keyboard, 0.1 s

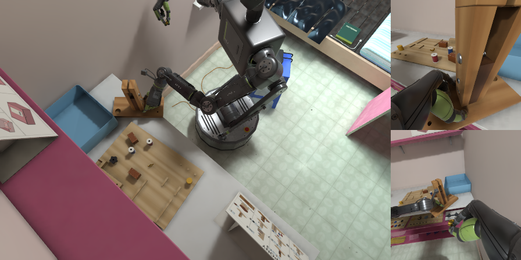R -146 993 985, 30 71 -63, -90 -1 -44, 0, tips 18 38 125, 16 52 126, 6 44 65, -10 42 57, -22 42 52. L -275 1222 622, -57 82 0, 0 0 100, 43, tips 15 -7 124, 15 -86 125, 7 -43 74, -10 -40 66, -21 -39 59. Base. Camera 1261, 1 93 36, 100 -1 0

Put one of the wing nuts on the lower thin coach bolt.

L> a5 x1
